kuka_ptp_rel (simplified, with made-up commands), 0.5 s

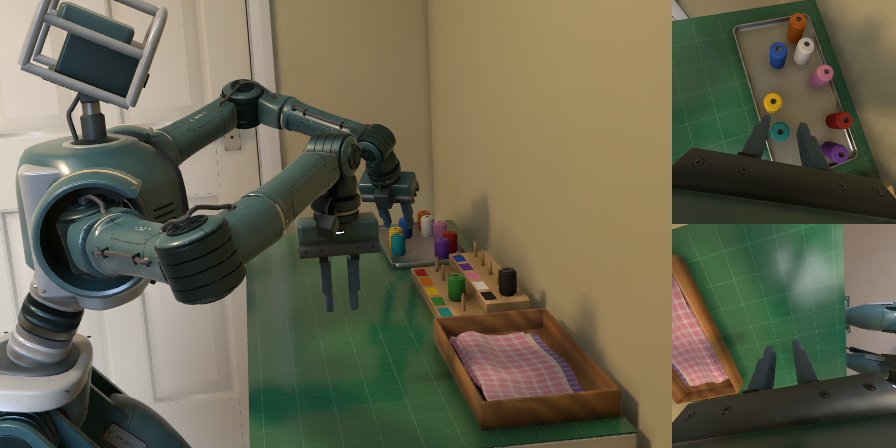R joints 101 63 -85 119 -78 101 -32, 380 -260 133, 0 0 -100, -100 1 0, 24. L joints 114 44 -124 88 78 -79 -77, 566 368 75, 25 43 -87, 87 -49 0, 38. Torso joints 252. Base. Camera 262 -1543 582, 9 96 -25, 99 -11 -6

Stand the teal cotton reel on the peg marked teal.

R: PTP_REL {A1 0.02, A2 -0.03, A3 0.01, A4 0.01, A5 0.01, A6 0.02, A7 0.05}
L: PTP_REL {A1 -0.64, A2 0.25, A3 -0.18, A4 0.02, A5 -0.53, A6 0.62, A7 0.22}
